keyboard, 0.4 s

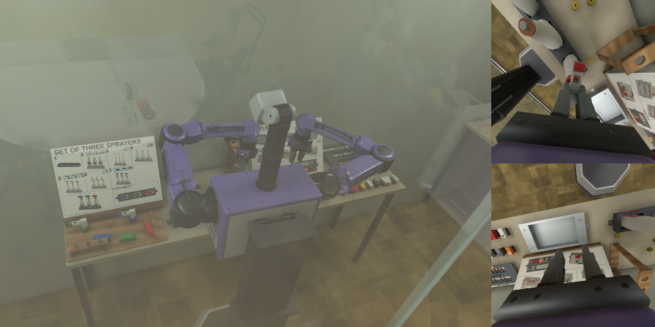R 365 1087 1323, 0 100 1, -93 0 -37, 34. L 126 1096 1250, -1 100 1, 43 0 90, 16. Base. Camera 1361, 8 65 76, 99 -12 0

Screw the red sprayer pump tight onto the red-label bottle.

L> s1 e48 x16
